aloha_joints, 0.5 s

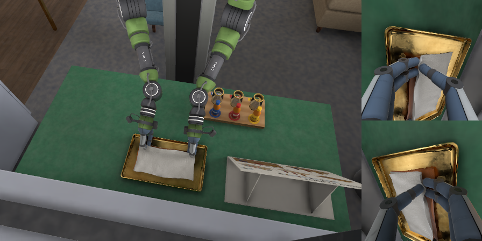R joints -27 3 64 -83 -27 -85, 560 -70 36, 44 -2 -90, -90 4 -44, 0, tips 0 -5 144, 12 11 146, -12 12 145. L joints -18 -1 68 -82 -19 -90, 558 129 36, 43 2 -90, 90 5 43, 0, tips 0 4 143, 12 -13 145, -12 -13 145. Torso joints 828. Base. Camera 952 134 979, -50 -7 -86, -18 98 2
[-0.307, -0.017, 1.188, -1.433, -0.332, -1.563, 0.00, 0.000, 0.004, 0.143, 0.012, -0.013, 0.145, -0.012, -0.013, 0.145, -0.464, 0.048, 1.114, -1.443, -0.470, -1.489, 0.00, 0.000, -0.005, 0.144, 0.012, 0.011, 0.146, -0.012, 0.012, 0.145, 0.828, 0.000, 0.000, 0.000]

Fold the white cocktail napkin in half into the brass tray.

[-0.329, -0.121, 1.445, -1.062, -0.401, -1.952, 0.32, 0.000, 0.029, 0.145, 0.012, -0.028, 0.146, -0.012, -0.029, 0.146, -0.490, -0.058, 1.383, -1.159, -0.538, -1.802, 0.31, 0.000, -0.029, 0.146, 0.012, 0.027, 0.147, -0.012, 0.028, 0.147, 0.828, 0.000, 0.000, 0.000]
